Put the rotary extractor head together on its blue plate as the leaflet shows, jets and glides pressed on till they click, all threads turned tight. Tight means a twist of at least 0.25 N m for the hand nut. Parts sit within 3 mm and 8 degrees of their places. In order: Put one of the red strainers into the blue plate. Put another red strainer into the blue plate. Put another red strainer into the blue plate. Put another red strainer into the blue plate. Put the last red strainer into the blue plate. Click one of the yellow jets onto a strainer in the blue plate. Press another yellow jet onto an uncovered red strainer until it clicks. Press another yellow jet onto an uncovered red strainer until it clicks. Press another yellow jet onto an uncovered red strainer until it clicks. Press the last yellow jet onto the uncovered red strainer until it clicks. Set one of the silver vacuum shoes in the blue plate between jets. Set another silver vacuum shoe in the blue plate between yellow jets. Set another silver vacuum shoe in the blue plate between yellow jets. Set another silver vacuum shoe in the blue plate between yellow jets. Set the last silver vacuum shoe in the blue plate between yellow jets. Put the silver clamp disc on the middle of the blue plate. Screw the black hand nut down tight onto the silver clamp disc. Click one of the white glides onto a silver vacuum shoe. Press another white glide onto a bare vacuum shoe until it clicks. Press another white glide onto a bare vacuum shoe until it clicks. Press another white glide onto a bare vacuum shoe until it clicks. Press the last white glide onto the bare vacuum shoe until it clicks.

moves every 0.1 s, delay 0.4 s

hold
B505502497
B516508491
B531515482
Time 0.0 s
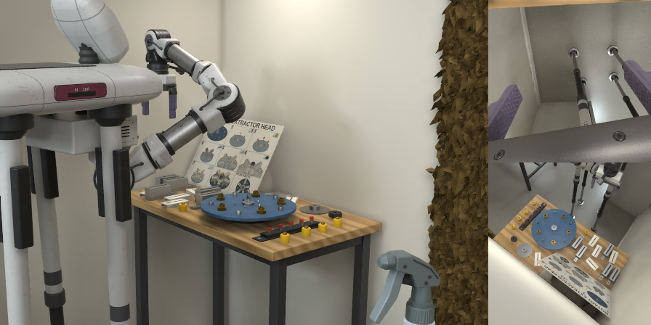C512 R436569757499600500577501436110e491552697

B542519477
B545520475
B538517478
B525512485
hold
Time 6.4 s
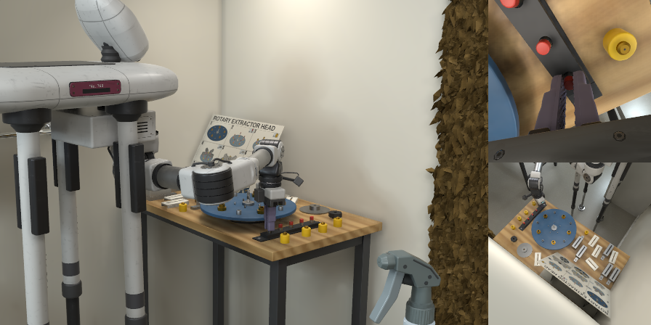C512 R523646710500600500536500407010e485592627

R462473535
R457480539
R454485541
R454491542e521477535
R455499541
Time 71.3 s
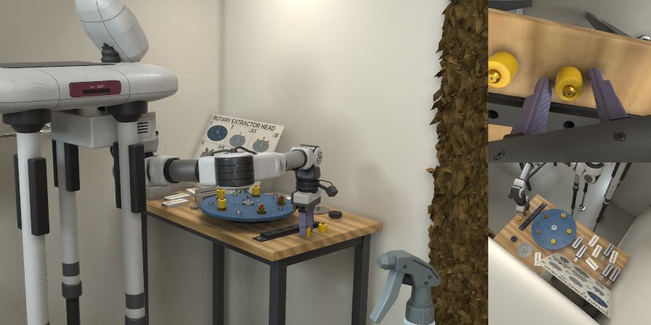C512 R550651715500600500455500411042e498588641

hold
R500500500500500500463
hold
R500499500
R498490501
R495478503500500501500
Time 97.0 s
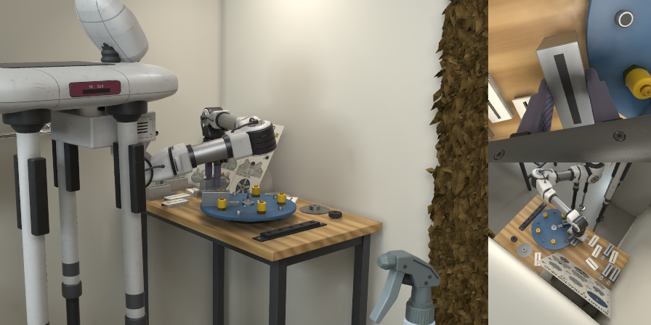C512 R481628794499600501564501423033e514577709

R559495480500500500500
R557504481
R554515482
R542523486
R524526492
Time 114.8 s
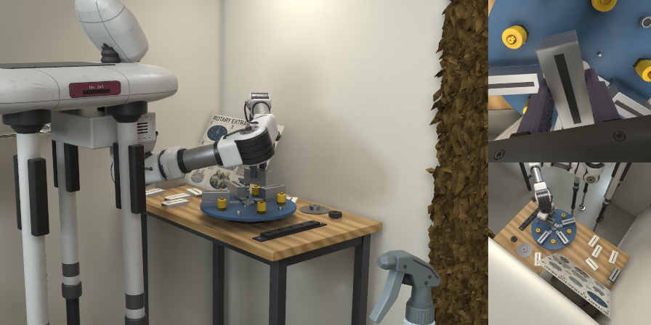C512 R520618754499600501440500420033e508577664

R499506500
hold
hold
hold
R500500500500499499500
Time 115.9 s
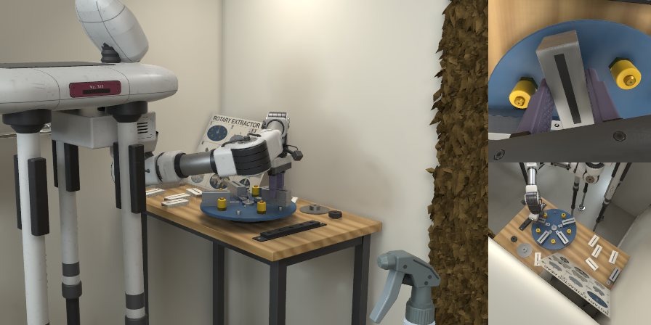C512 R530631747500600501446500416033e508583659

R500505500
R500505500
R500504500
hold
hold
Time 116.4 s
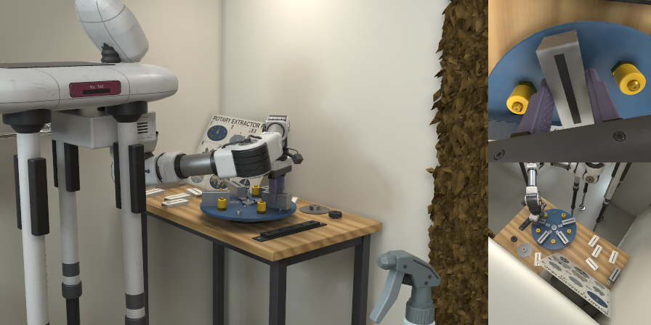C512 R530634747500600501446500416033e508584659

R500501500500500500510
hold
hold
hold
hold
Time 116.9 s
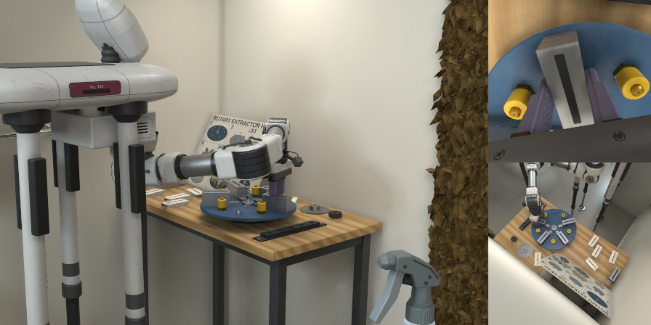C512 R530636747500600501446500416033e508585659

hold
R500498500
R499488500
R499478500
R499473502
R498475503
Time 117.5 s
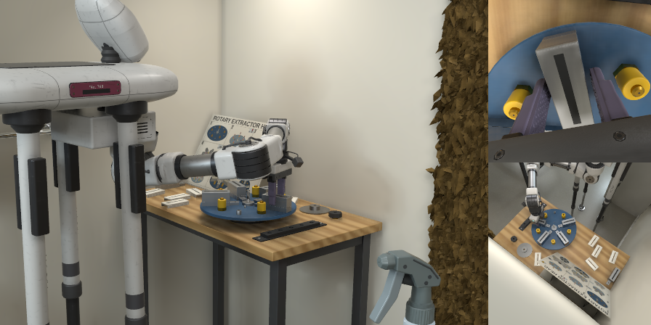C512 R530636747500600501446500416043e508585659

R498485503
hold
hold
hold
hold
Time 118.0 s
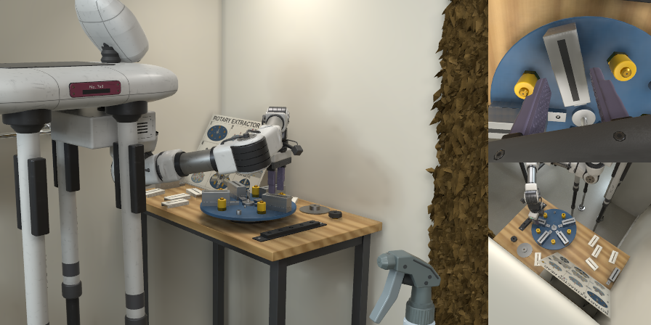C512 R529625748500600501447501415043e508579661

R492499508500500500540
R483499519500501501540
R473498531501501502540
R466498539503502502540
R461498545504503503540
R459498546504504504540
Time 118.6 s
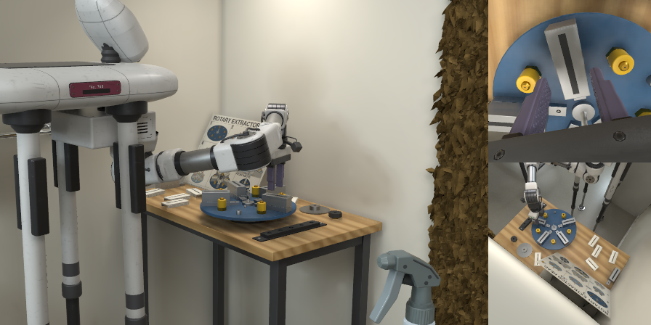C512 R527624750500600501446500416043e509578663

R459498547505504504535
R460498547506504504500
R459498547506504505500
R459498547506504506500
R460499547506504506500
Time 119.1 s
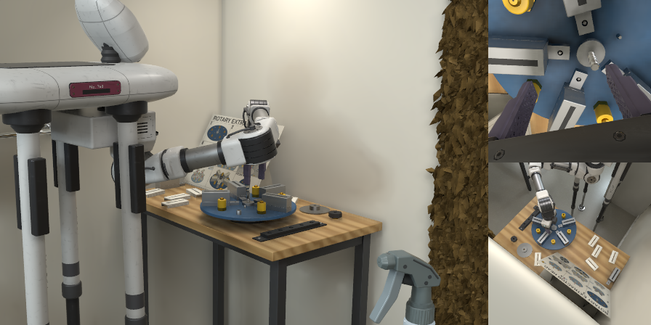C512 R508623772495600506442502419083e513577681

R460499546506505506500
R459500546506505506500
R459500547506505506500
R460500547506505507500
R460501547506504507500
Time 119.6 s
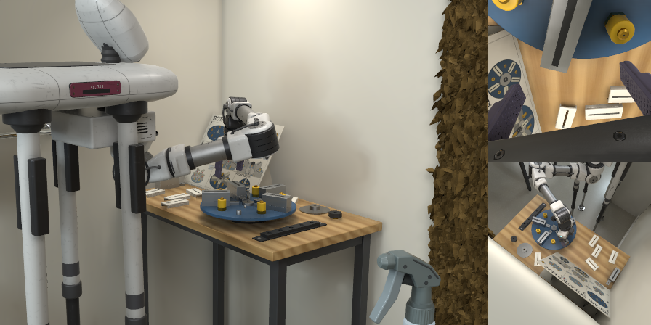C512 R487622797486598516436504424102e515577702

R460502547506504506500
R460502547506504506500
R460503547505504506500
R460505546505504506500
R461507546504503505500
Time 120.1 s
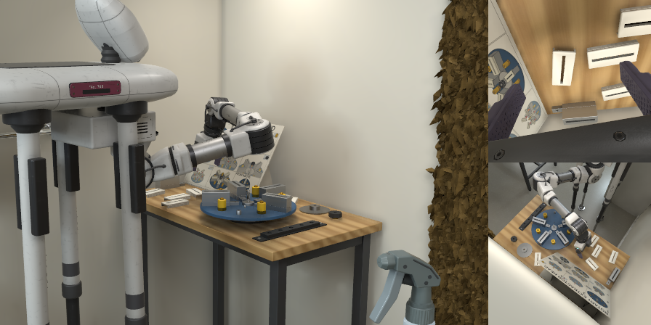C512 R465623821477594527429503430102e511579724

R461509546504503504500
R462513545504503504500
R465517541503502503500
R475521531502501502500
R485522519
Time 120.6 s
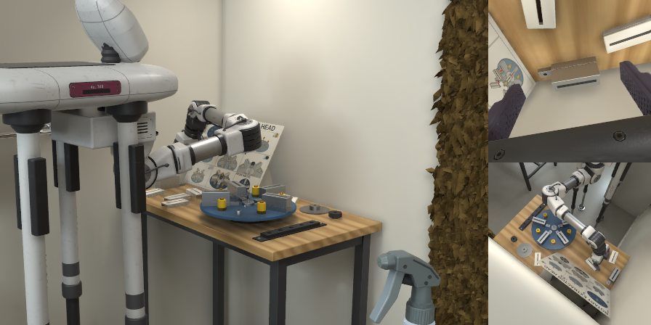C512 R444625845470589535424500435102e501583746

R495515509
hold
hold
hold
R500511501
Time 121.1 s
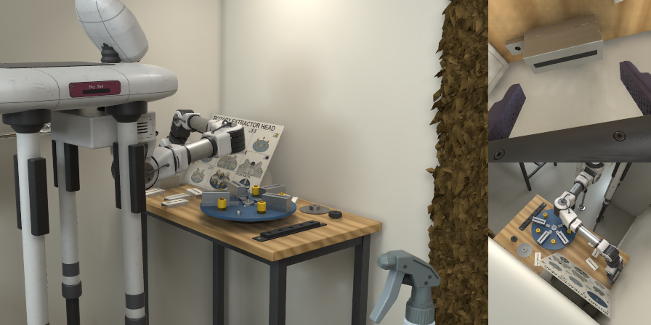C512 R430635861468586538423499437102e492588759

R500522502
R500528502
R500524501
R500515499
R500505499
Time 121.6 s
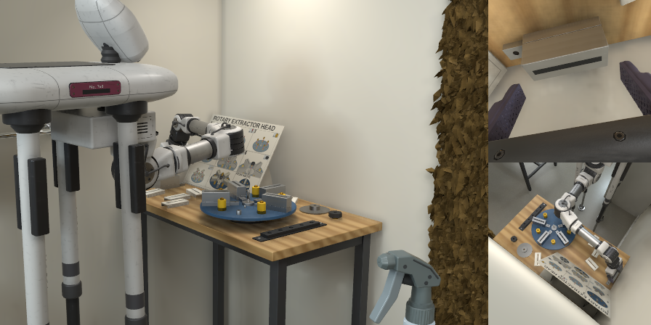C512 R430640862468586539423500437102e492591759

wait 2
R500500500500500500460
R500500500500500500460
R500500500500500500460
hold
R500500500500500500460
R500500500500500500490
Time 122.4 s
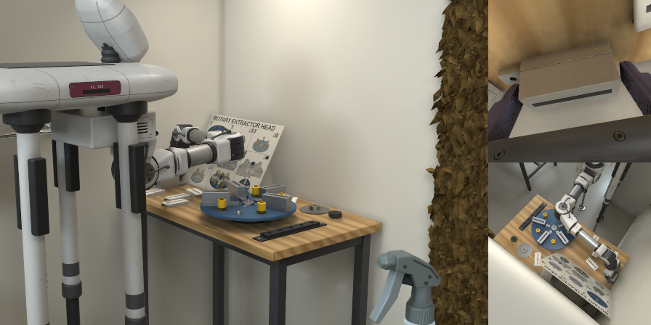C512 R430647862468586539423500437102e492594759

R501493499500500500490
R502480497500500500490
R508469487500498500500
R516466470500496499500
R524470457500495499500
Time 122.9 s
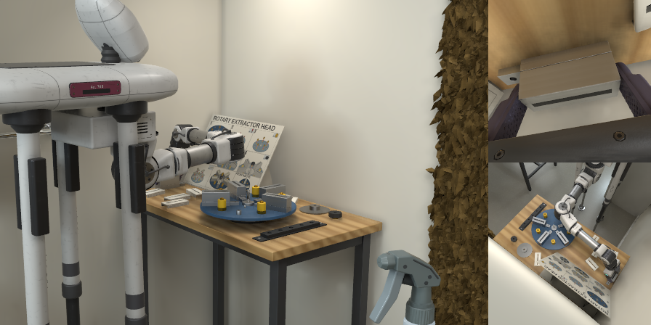C512 R430646862468586539423500437090e492593759

R528474450499494499500
R529480447499493500500
R530483446499492500500
R530486445499491499500
R530488445499491499500
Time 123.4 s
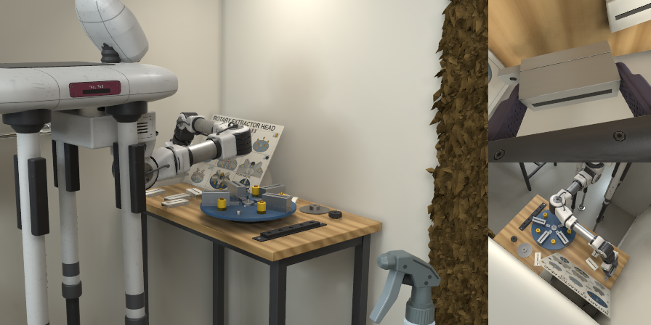C512 R438632849467587538426501433090e502586745

R530489445499490500500
R531490445499490500500
R530492444499490500500
R530493444499490500500
R531494444499489500500
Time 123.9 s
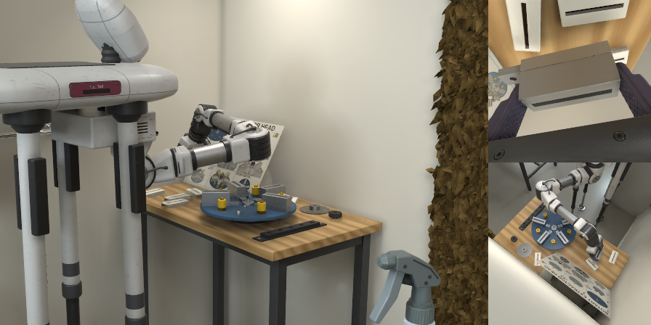C512 R453624821463587532437501423090e514587718

R531495444499489500500
R531496444499490501500
R530497444499491501500
R531498444500491501500
R531500444500491501500
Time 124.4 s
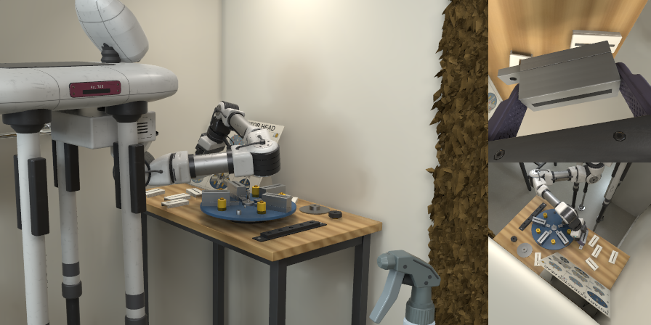C512 R469620792458588524452501412090e517593691

R531503445500492501500
R531505445500492501500e483507455
R530509446500493500500e479496452
R529514448499495500500e476486454
R523519458499497501500e479489464
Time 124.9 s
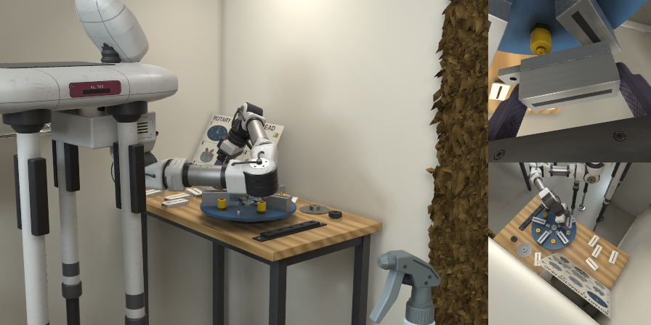C512 R485619763453587517466501406090e512602666

R515522474e484492474
R507518488e491493487
R503508496
hold
hold
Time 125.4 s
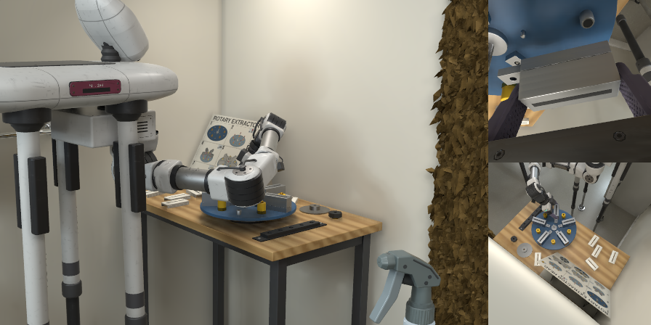C512 R499626738451586513475500403090e502598645

R500500500
R500501500
R500502500
R501502500
R500503500
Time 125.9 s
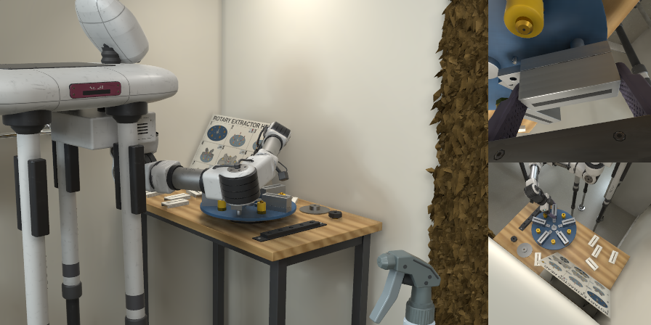C512 R500630736451586513475500403090e501597644

R500505500
R500505500
R500505500
R500504500
R500504500
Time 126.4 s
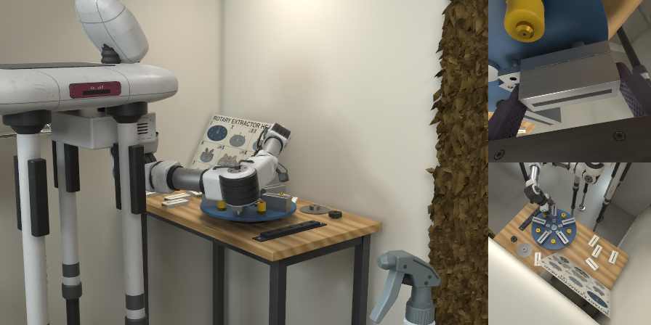C512 R500631736451586513475500403090e501598644

R500505500
R500504500
hold
hold
hold
